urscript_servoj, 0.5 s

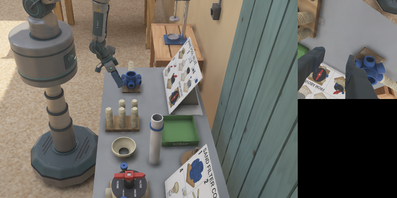R joints 10 52 136 -15 -33 -25, 460 -43 139, 41 7 -91, -46 87 -14, 52. Torso joints 398. Base. Camera 899 -1351 1192, -15 74 -65, 97 22 3
servoj([0.1822, 0.9112, 2.3753, -0.2659, -0.5736, -0.4445])
rq_move(108)
set_torso([0.398])
set_base([0.000, 0.000, 0.0000])

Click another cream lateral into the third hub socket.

servoj([0.3351, 1.0449, 2.4186, -0.1587, -0.9485, -0.3510])
rq_move(122)
set_base([0.000, 0.000, 0.0003])
